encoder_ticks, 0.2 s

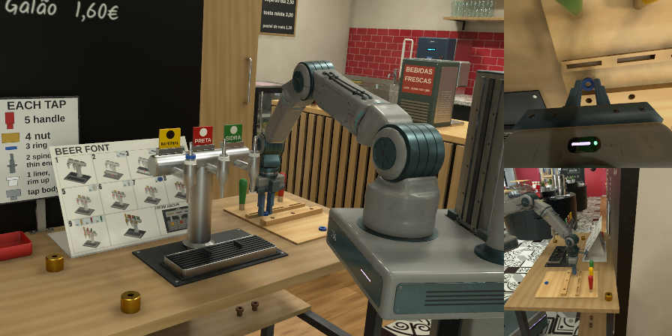R joints 72 68 -6 68 8 45 -20, 222 -617 36, 1 0 -100, -87 -50 -1, 23. Torso joints 566. Base. Camera 531 971 581, -15 -96 -24, -99 14 6
2870,2822,1983,2821,2142,2555,1816,23,566,0,0,2048

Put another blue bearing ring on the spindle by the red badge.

2866,2754,1979,2872,2140,2573,1815,0,566,0,0,2048
